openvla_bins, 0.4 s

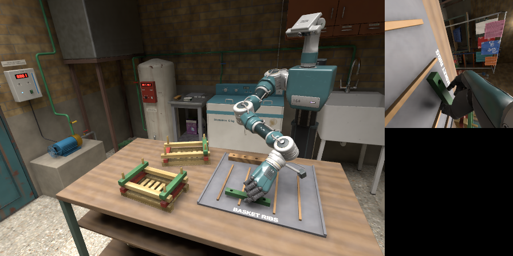R 207 249 770, -55 65 52, -39 36 -85, 21, tips 15 22 124, 15 72 126, 7 44 74, -10 40 66, -21 39 59. Base. Camera 1427, -6 -92 -38

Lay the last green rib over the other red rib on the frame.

128 128 128 128 128 128 33 128 132 128 128 122 128 128 128 128 128 128 128 128 128 128 128 128 128
